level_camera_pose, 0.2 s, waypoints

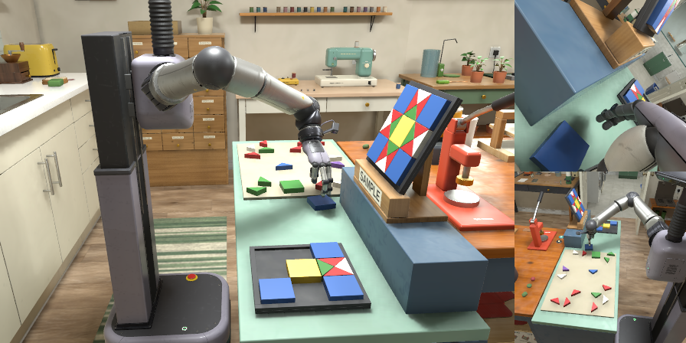R 159 411 970, -1 100 0, 21 0 -98, 70, tips 13 -2 105, 20 81 106, 5 81 106, -8 33 56. Base. Camera 1269, 0 36 93, 100 0 0
R540603493499600500521500402070t500500500i500500500m500500500r500500500 B500500500

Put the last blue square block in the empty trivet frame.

R541607494500600500528500404070
